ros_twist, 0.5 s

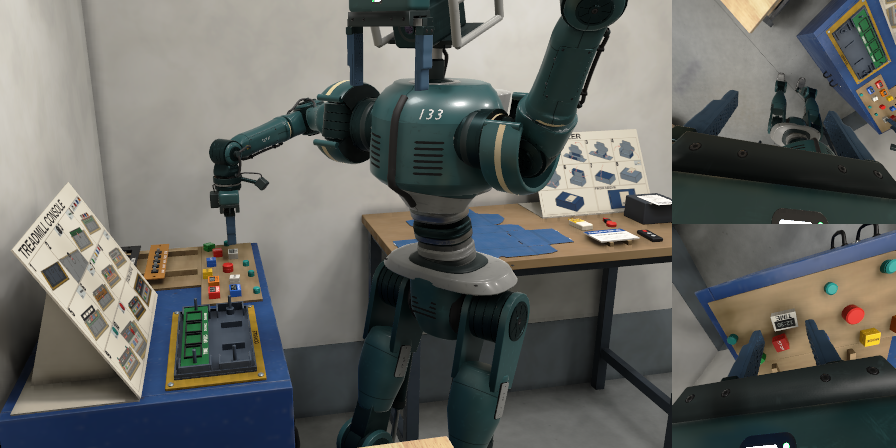R 190 -483 961, 0 0 -100, 59 81 0, 53. L 379 172 1385, 0 0 -100, 0 -100 0, 110. Base. Camera 1129 798 1472, -68 -67 -30, -70 72 -2

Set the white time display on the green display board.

right_twist: {linear: {x: 0.001, y: 0.002, z: -0.070}, angular: {x: 0.00, y: 0.00, z: 0.00}}
right_gripper: {position: 0.045}
left_twist: {linear: {x: 0.000, y: 0.000, z: 0.000}, angular: {x: 0.00, y: 0.00, z: 0.00}}
left_gripper: {position: 0.110}
cmd_vel: {linear: {x: 0.000, y: 0.000}, angular: {z: 0.000}}
